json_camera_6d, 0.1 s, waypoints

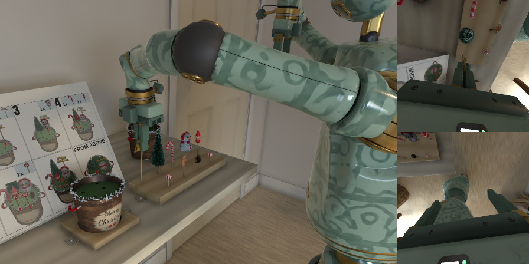R 249 -214 975, -5 94 34, 44 -28 85, 110. L -145 35 829, -3 92 39, 79 26 -56, 4. Camera 1289, 5 -94 -34
{"right": {"position": [0.249, -0.214, 0.975], "rotation": [-0.894, -0.193, 0.404, 0.445, -0.283, 0.850], "gripper": 0.110}, "left": {"position": [-0.145, 0.035, 0.829], "rotation": [0.614, -0.290, 0.734, 0.789, 0.261, -0.557], "gripper": 0.004}}

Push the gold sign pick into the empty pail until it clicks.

{"right": {"position": [0.249, -0.214, 0.975], "rotation": [-0.896, -0.193, 0.399, 0.441, -0.288, 0.850], "gripper": 0.110}, "left": {"position": [-0.146, 0.033, 0.829], "rotation": [0.614, -0.290, 0.734, 0.788, 0.261, -0.557], "gripper": 0.000}}
